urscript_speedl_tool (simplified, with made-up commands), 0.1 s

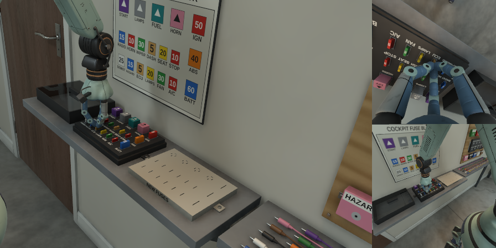R -230 496 960, 0 100 0, -70 0 71, 0, tips 0 -7 147, 5 3 146, -6 3 146. Base. Camera 552, 5 44 90, 99 -11 0

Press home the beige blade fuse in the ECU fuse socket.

speedl(in_tool([0.006, 0.039, -0.045, 0.00, 0.00, 0.00]), a=5)
rq_move(255)
set_thumb([0.000, 0.000, 0.000])
set_index([0.000, 0.000, 0.000])
set_middle([0.000, 0.000, 0.000])
set_base([0.000, 0.000, 0.00])
